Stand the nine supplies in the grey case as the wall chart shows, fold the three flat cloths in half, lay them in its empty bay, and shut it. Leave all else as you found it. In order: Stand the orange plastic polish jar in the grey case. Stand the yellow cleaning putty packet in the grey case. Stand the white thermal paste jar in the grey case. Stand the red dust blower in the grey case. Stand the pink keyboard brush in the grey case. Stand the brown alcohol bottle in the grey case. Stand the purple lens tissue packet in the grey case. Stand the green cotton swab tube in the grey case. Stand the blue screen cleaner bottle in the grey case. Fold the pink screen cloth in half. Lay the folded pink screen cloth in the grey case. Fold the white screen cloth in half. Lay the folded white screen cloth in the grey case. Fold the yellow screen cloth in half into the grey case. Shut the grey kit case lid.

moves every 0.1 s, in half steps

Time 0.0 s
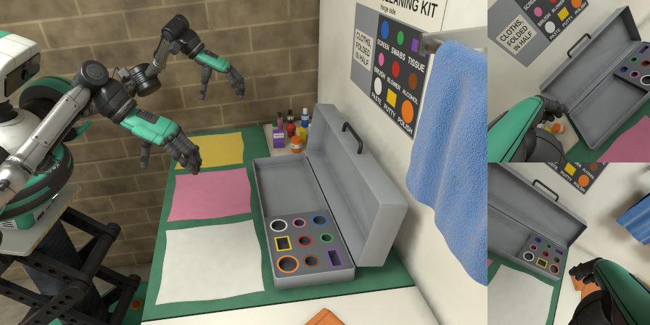C534 R451598401500600500599500488096t515488623i521606624m504606625r487607622l472604602e391579332 L474599491499600500401499512096t515512623i521394624m504394625r488393622l472396602e403599545

hold
R500504500 L500504500
R502516499e506522500 L502516499e509526494
R502532499e514542499 L503532501e516550492
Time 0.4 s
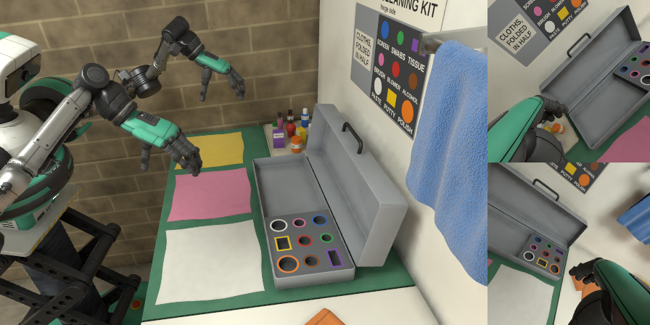C534 R451601401500600500599500488096t515488623i521606624m504606625r487607622l472604602e391581332 L474601491499600500401499512096t515512623i521394624m504394625r488393622l472396602e403601545

R504546499501500502500e519558499 L504548499501500502500e522568491
R504554500e521564498 L504554499501500502500e520572492
R502554499e520562496 L502556499e517570495
R500552500e518560497 L500552500e516566498
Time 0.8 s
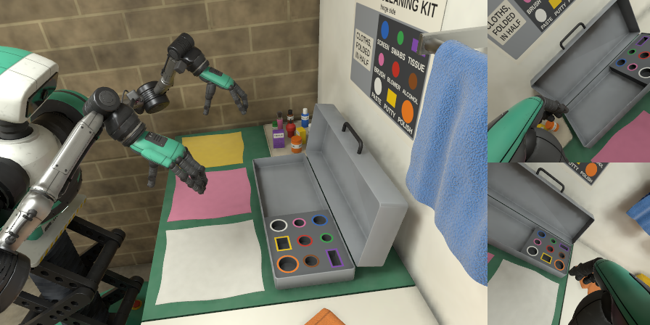C534 R452612401499600500599501488096t515488623i521606624m504606625r487607622l472604602e395594332 L475613491498600501401498512096t515512623i521394624m504394625r488393622l472396602e407615544

R498550501e521560498 L498550501e518566497
R500546500499500503500e522558500 L500546500e519564494
R502542499e522554500 L500544500e517558495
R500538500e519550499 L500538500e518552497
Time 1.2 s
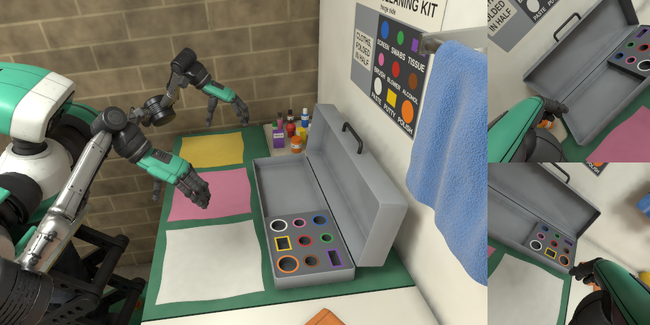C534 R452622401498600500599502488096t515488623i521606624m504606625r487607622l472604602e399606331 L475623491498600501401498512096t515512623i521394624m504394625r488393622l472396602e411629543

R498542501e518554497 L498540501e520556496
R498540501e521554498 L500540500e522558496
R500540500e522554500 L500540500e523558493
R498536501e522552500 L497536499e523554493
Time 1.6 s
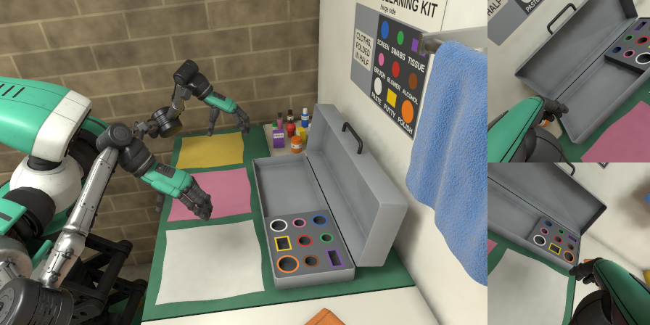C534 R452631401498600500599502488096t515488623i521606624m504606625r487607622l472604602e403617331 L475632491499600501401498512096t515512623i521394624m504394625r488393622l472396602e415641542

R497534499499500498500e522550500 L496534500e523554493
R496530500e522548500 L496530500e527552492
R496522501e525544503 L496520501e530546490
R494508502e517526506 L496506501499500498500e519524494
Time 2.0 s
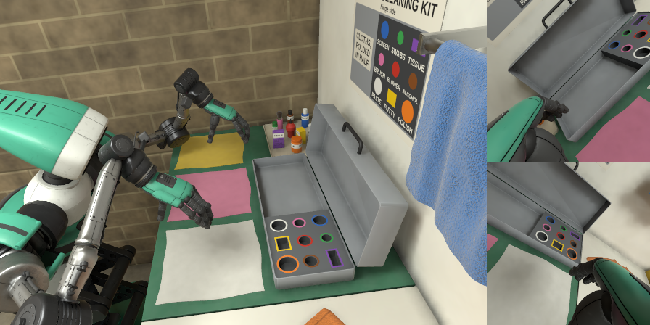C534 R452637401499600500599501488096t515488623i521606624m504606625r487607622l472604602e408627331 L475637491499600500401499512096t515512623i521394624m504394625r488393622l472396602e420651541

R496498501499500498500 Le506506500
L496494500
hold
hold
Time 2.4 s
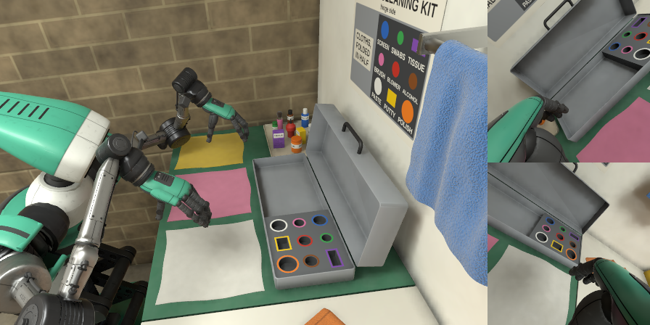C534 R451636402500600499599500488096t515488623i521606624m504606625r487607622l472604602e409628332 L474636491500600500401500511096t515512623i521394624m504394625r488393622l472396602e421652541

R502504499
hold
Li501500500r500511501l500502501
Li502500500m501500500r500542494l502524507
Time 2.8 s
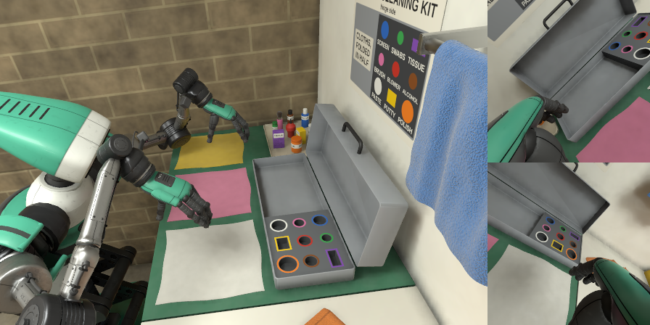C534 R451636402500600499599500488096t515488623i521606624m504606625r487607622l472604602e409628332 L474636491500600500401499512096t515512623i522395624m504394625r487402622l472398604e421652541

Li502500500m502500500r502563467l506554496
Lr503549448l507560468
Ll504536455
Ll501509466
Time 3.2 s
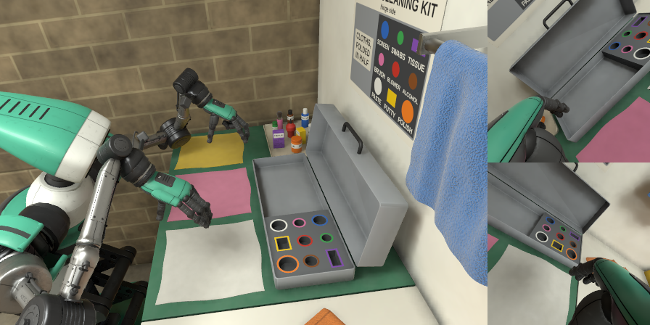C534 R451636401500600499599500488096t515488623i521606624m504606625r487607622l472604602e409628332 L474637491499600500401499511096t515512623i523394624m506394625r490461572l478463569e421652541

Lr500500496l500499488
Lr500499495l501500495
Ll501499497e492486512
Ll500499497e477468529
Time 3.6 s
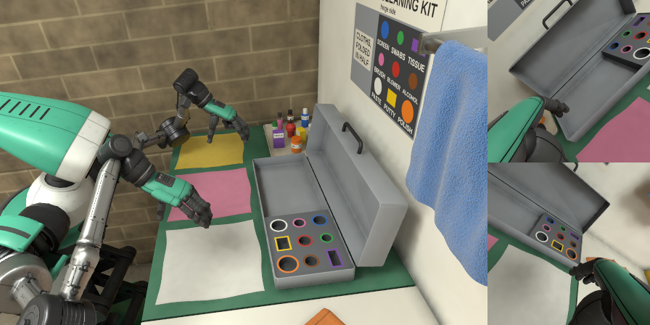C534 R451636401500600499599500488096t515488623i521606624m504606625r487607622l472604602e409628332 L474637491499600500401499512096t515512623i523394624m506394625r490460566l479461560e420651542

L498498501e467454537
Le463452536
Le466454528
Le468456523
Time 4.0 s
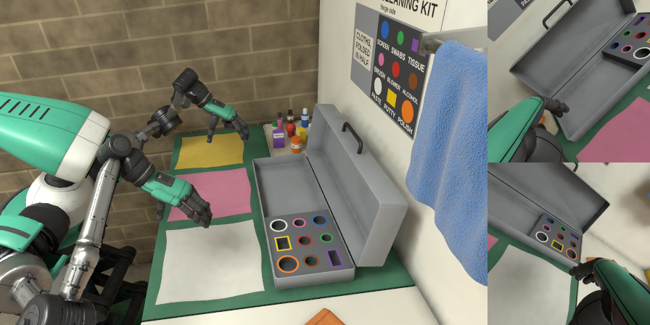C534 R451636402500600499599500488096t515488623i521606624m504606625r487607622l472604602e409628332 L474637491499600501401499511096t515512623i523394624m506394625r490460566l479461560e414642548

Le469458521
Le471462518
Le474466515
Le477466511
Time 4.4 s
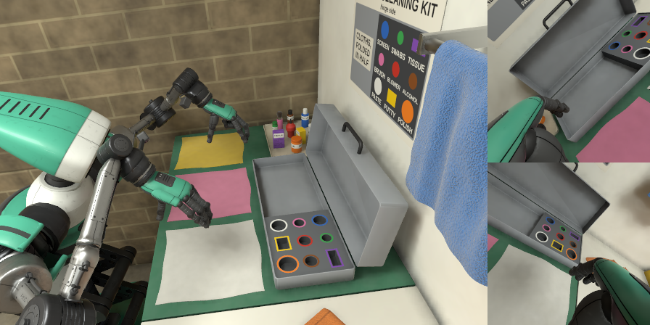C534 R451636402500600499599500488096t515488623i521606624m504606625r487607622l472604602e409628332 L474637491499600500401499511096t515512623i523394624m506394625r490460566l479461560e408634552

L500500500e480472510
Re500500500 Le481470506
Le480470504
Le484474502
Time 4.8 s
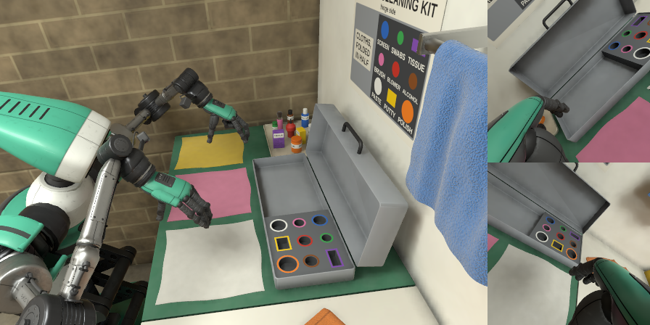C534 R451636401500600499599500488096t515488623i521606624m504606625r487607622l472604602e409628332 L474637491499600500401499511096t515512623i523394624m506394625r490460566l479461560e404627554

hold
hold
hold
B500500499
B501503491
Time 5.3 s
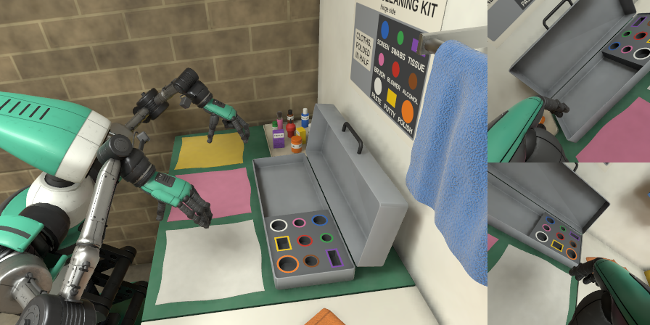C534 R451636401500600499599500487096t515488623i521606624m504606625r487607622l472604602e409628332 L474637491499600500401499512096t515512623i523394624m506394625r490460566l478461560e403626554

B503508477
B505514462
B507518449
B508521438
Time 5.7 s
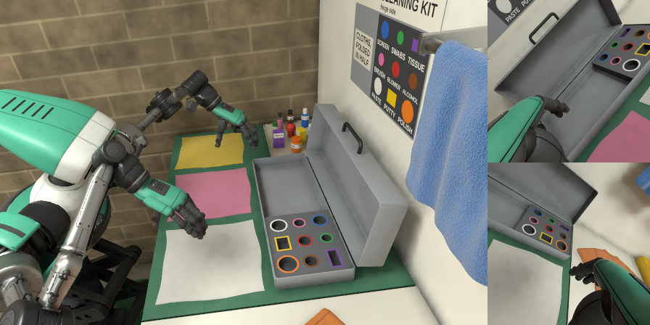C534 R449636393500600499597500476096t515488623i521606624m504606625r487607622l472604602e400628329 L483637479499600500403499523096t515512623i523394624m506394625r490460566l478461560e416626551

B510524429
B511525425
B511526424
B510524428
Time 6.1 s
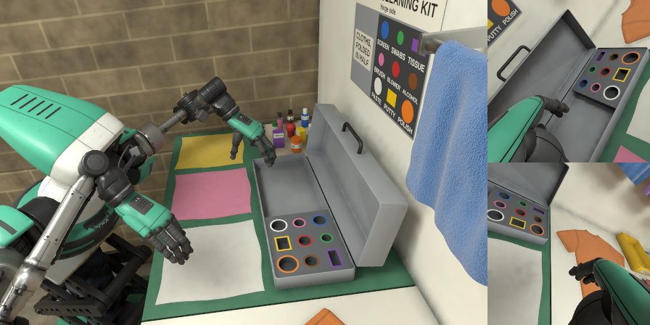C534 R442636379500600500590500456096t515488623i521606624m504606625r487607622l472604602e382628327 L494637456499600500410499543096t515512623i523394624m506394625r490460566l479461560e443626540

B509522434
B507519444
B505515457
B503510472
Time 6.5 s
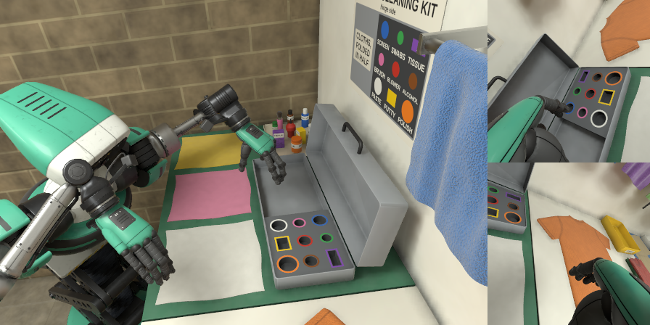C534 R436636370500600500582500443096t515488623i521606624m504606625r487607622l472604602e367628328 L498637439499600501417499556096t515512623i523394624m506394625r490460566l479461560e463626528

hold
hold
hold
L501500513500496500500t500495501i500509501m500506500 B500500499
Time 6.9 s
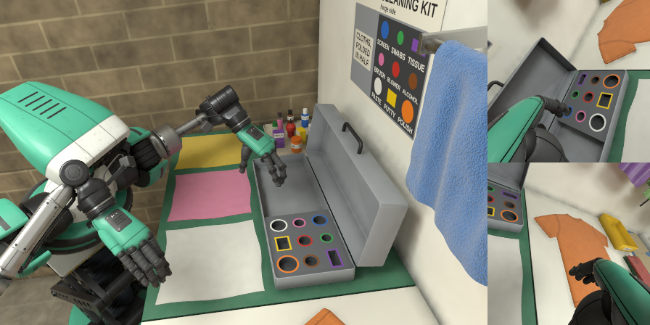C534 R435636370500600500581500442096t515488623i521606624m504606625r487607622l472604602e365628328 L498637437499600501418499557096t515512623i523395624m506394625r490460566l479461560e465626527

L507502528500494500500t500489501i500514501m500511500
L509500544500490500500t500489501i501513500m500512500
L511500556500486500500t500488500i501510500m500512500
L514502572500482500500t500493500i500505500m500510500
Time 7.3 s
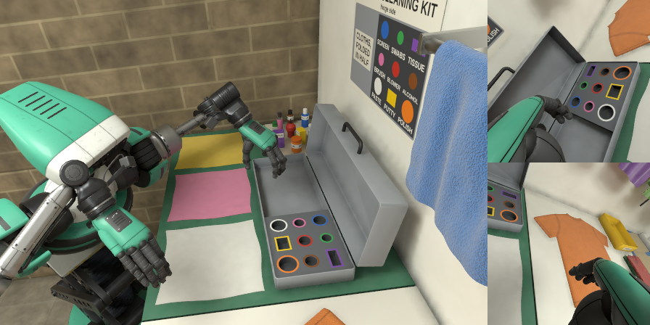C534 R435636370500600500581500442096t515488623i521606624m504606625r487607622l472604602e365628328 L500637447499600500413499550071t515497624i524412625m506410625r490460566l478461560e462628531

L518504583500480500500t500495500i500504500m500505500
L520504589500478500500t500496500
L518504588500476500500t500488500i500506500m500504500r500500498l500500498
L518502588502478499500t500499500i500501500m500501500r499500500l501500500
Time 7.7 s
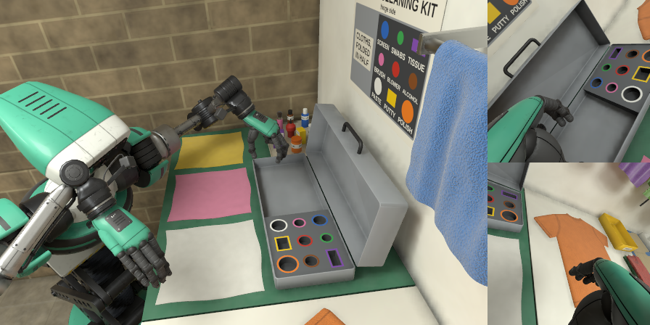C534 R435636370500600500581500442096t515488623i521606624m504606625r487607622l472604602e365628328 L504638465500600500406500535057t515488624i524417625m506415625r490460565l478461559e455634540

L518502588502478499500t500501500i500499500r500500501
L519502587502478499500i500497500l500500501
L519502587500478500500
L519504587500478500500
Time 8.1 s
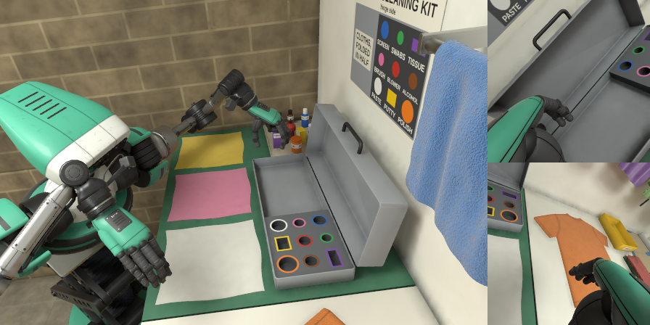C534 R435636370500600500581500442096t515488623i521606624m504606625r487607622l472604602e365628328 L508639483500600500402500521062t515492624i524415625m506414625r490460566l479461560e448639547

L519506587502478499500e472522522
L523506585502476499500e477520518
L526510582500478500500e480518514
L531514578500482500500e479516513
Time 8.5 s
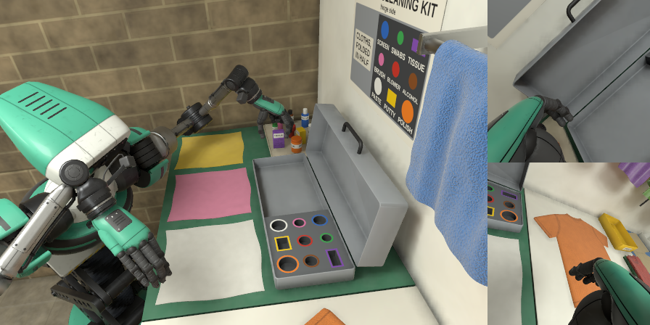C534 R435636370500600500581500442096t515488623i521606624m504606625r487607622l472604602e365628328 L513641500500600499400500505062t515492624i524415625m506414625r490460566l478461560e442643550

L535518577502486499500e480514510
L540522574502490499500e482510509
L543524571500492500500e486506508
L546528568500494500500e491504504
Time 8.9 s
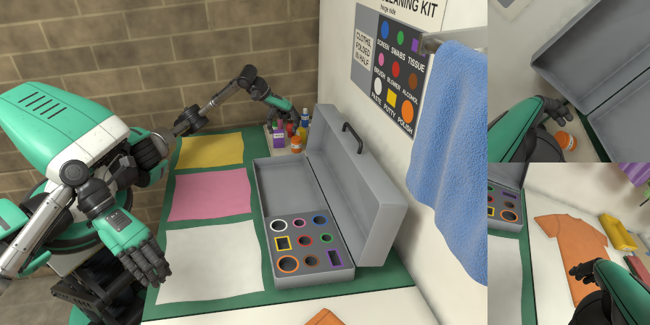C534 R435636370500600500581500442096t515488623i521606624m504606625r487607622l472604602e365628328 L522645516499600499400499498062t515492624i524415625m506414625r490460566l478461560e439645552

L549530564502494499500e494504502
L546528557501494497500e498502501
L538522547501494497500e500500500
L529516536e502498499
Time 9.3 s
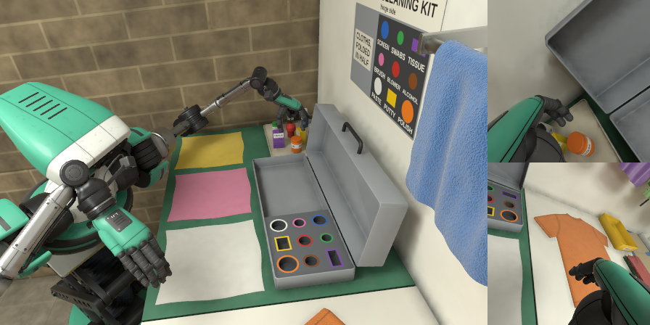C534 R435636370500600500581500442096t515488623i521606624m504606625r487607622l472604602e365628328 L531651527500600500400500494062t515492624i524415625m506414625r490460566l478461560e438645552

L521512526e502498499
L510506515500498500500e500500500
L502502506e500502500
Le500502500
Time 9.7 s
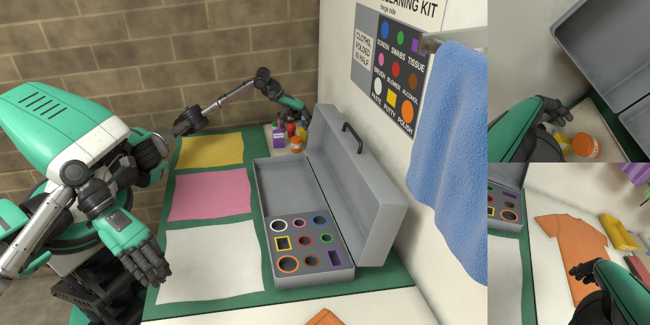C534 R435636370500600500581500442096t515488623i521606624m504606625r487607622l472604602e365628328 L533652529500600500400500493062t515492624i524415625m506414625r490460566l478461560e439645552

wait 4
L498498501
hold
hold
hold
L503508501
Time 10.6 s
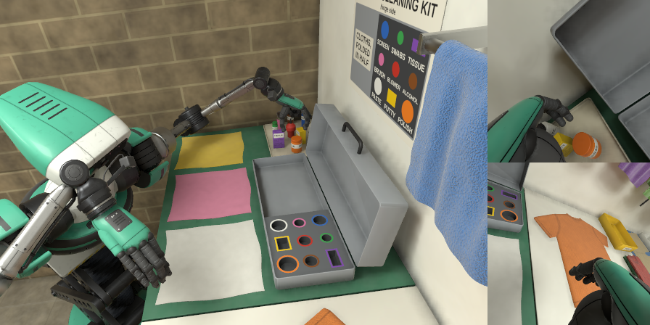C534 R435636370500600500581500442096t515488623i521606624m504606625r487607622l472604602e365628328 L533652529500600500400500493062t515492624i524415625m506414625r490460566l478461560e439645552

L505518502
L509530505
L509538505499500498500
L506544504
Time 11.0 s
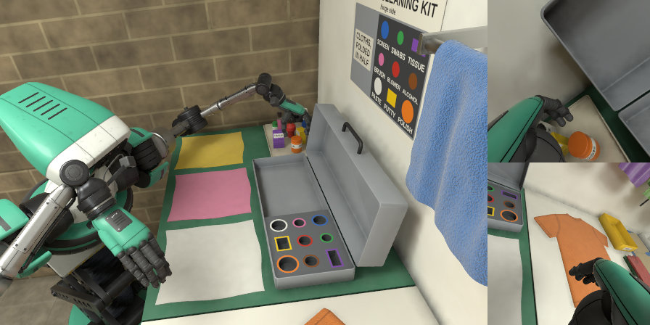C534 R435636370500600500581500442096t515488623i521606624m504606625r487607622l472604602e365628328 L535659530500600500400500493062t515492624i524415625m506414625r490460566l478461560e437646553

L503542501
L500534500
L500524500
L498514501
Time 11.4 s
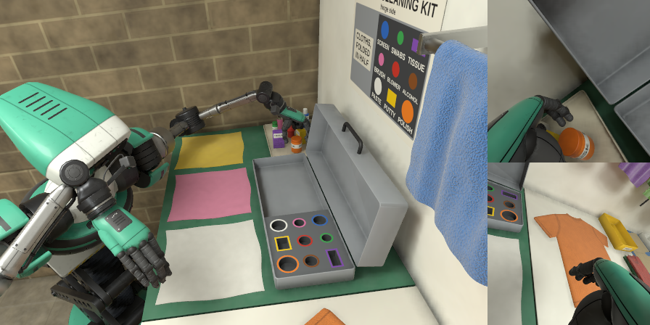C534 R435636370500600500581500442096t515488623i521606624m504606625r487607622l472604602e365628328 L535666530500600500400500493062t515492624i524415625m506414625r490460566l478461560e435647554

hold
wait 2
Lt500495500i500505500m500505500
hold
Lt500495500i500505500m500505500
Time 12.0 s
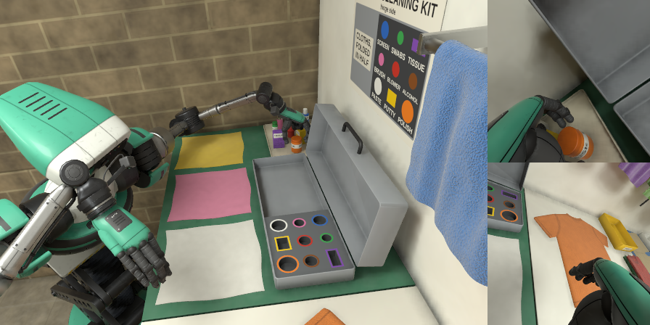C534 R435636370500600500581500442096t515488623i521606624m504606625r487607622l472604602e365628328 L535666530500600500400500493055t515488624i524418625m506418625r490460566l478461560e435647554

Lt500496500i500505500m500505500
Lt500496500i500505500m500505500
Lt500496500i500505500m500505500
Lt500496500i500505500m500505500
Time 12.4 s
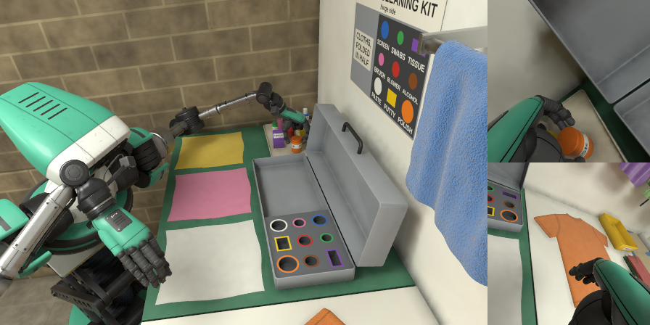C534 R435636370500600500581500442096t515488623i521606624m504606625r487607622l472604602e365628328 L535666530500600500400500493044t515484624i524424625m506424625r490460566l478461560e435647554

Lt500496500i500505500m501505500
Lt500496500i500505500m501505500
Lt500496500i500505500m500505500
Lt499500500i500505500m499500500
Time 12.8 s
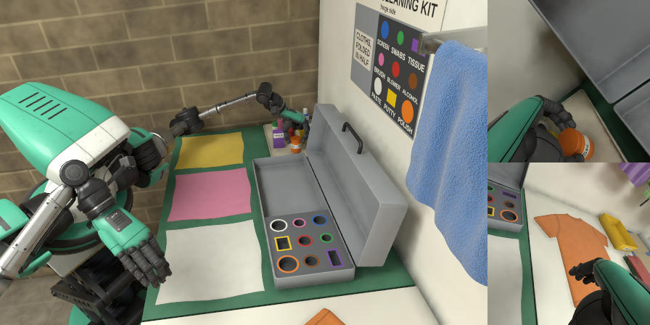C534 R435636370500600500581500442096t515488623i521606624m504606625r487607622l472604602e365628328 L535666530500600500400500493036t516480625i524431625m507429626r490460566l478461560e435647554

L500500500i500505500
Lt500496499i500501500m500503499
Lt501490498i499502499m500505498r500500498l500500498
Lt501491499i499501499m500504499r500500497l501500497
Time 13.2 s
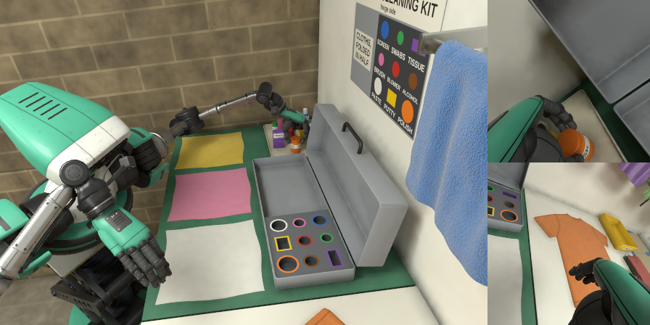C534 R435636370500600500581500442096t515488623i521606624m504606625r487607622l472604602e365628328 L535666530500600500400500493034t515480624i524432626m506429625r490460566l478461559e435647554

Lt501491499i499503499m500504499r500500497
Lr500500497l501499497
Li500504499m500505499r500500497
Lt500491498r500500497l500500498
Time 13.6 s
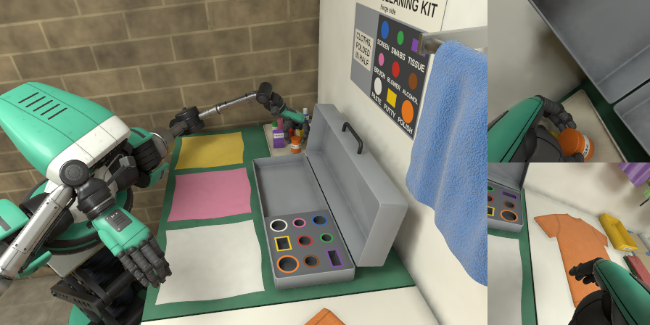C534 R435636370500600500581500442096t515488623i521606624m504606625r487607622l472604602e365628328 L535666530500600500400500493034t516479624i524432625m506429625r490460562l479460555e435647554

Lr500500497l500500498
Ll500500498
L500492500t501490498r500499497l500499498
L500480500i499504499m500506498l500499498e507502497
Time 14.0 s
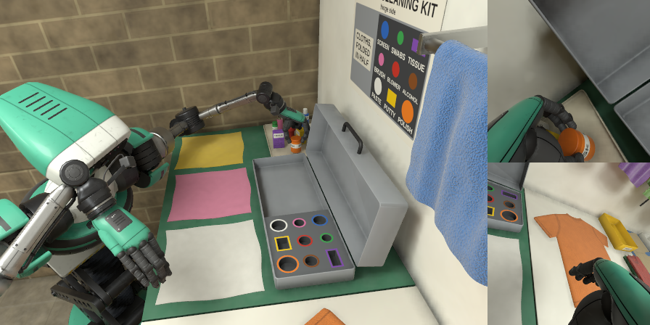C534 R435636370500600500581500442096t515488623i521606624m504606625r487607622l472604602e365628328 L535665530500600500400500493033t516479624i524432625m506429626r491460558l479459552e435647554

L499464498e513498495
L497450499r499499499l500499499e517492493
L495440493t500489498i499505499e519488493
L486440482503502501500t500488498r499499499e518488491
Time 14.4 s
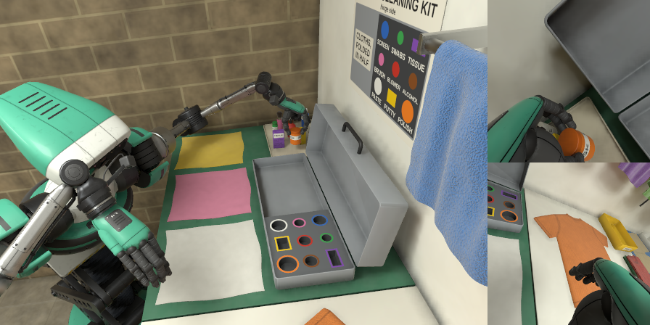C534 R435636370500600500581500442096t515488623i521606624m504606625r487607622l472604602e365628328 L534655529500600500400500493033t516479624i523432625m506430625r490459556l478458551e438645553

L476452466503506501500r500498499e512494493
L466468447500510500500e504500499
L458482437500512500500e494504502
L453488430500512500500e494504502
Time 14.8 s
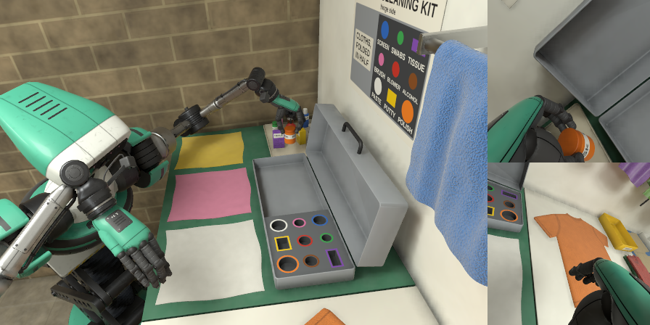C534 R435636369500600500581500442096t515488623i521606624m504606625r487607622l472604602e365628328 L527649519501600501400501500033t516479624i523432625m506430625r490457556l478458551e439645552

L453492426498514501500e498502501
L457496424499514503500e504500499
L463496422501514502500e507494497
L468496420500512500500e514490492
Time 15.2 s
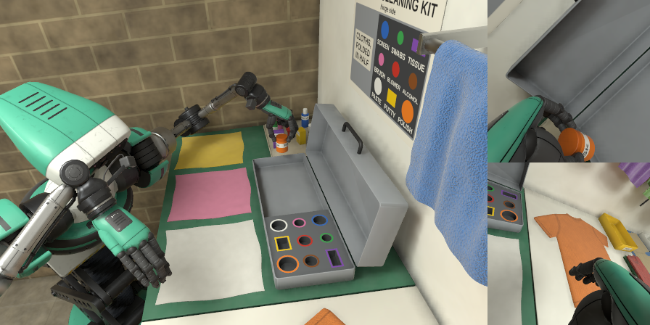C534 R435636370500600500581500442096t515488623i521606624m504606625r487607622l472604602e365628328 L518648503501600501400501510033t516479624i523432625m506430625r490457556l478458551e439645552

L475498420498512501500e520488490
L480500417499512503500e528486484
L488500415501512502500
L491500413500512500500
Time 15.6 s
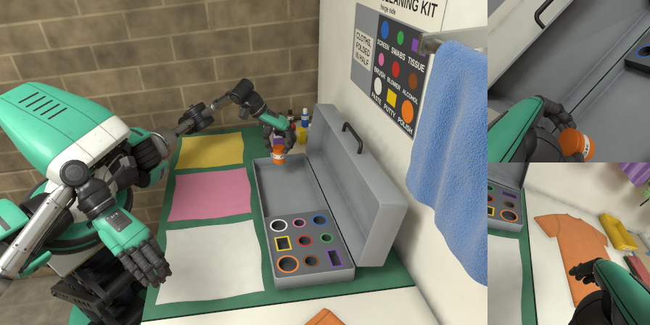C534 R435636370500600500581500442096t515488623i521606624m504606625r487607622l472604602e365628328 L515648485500600501402500518033t516479624i523432625m506430625r490457556l478458551e444642549

L493500412498512501500
L493502412498510501500
L493502412500510500500
L493502412499510498500
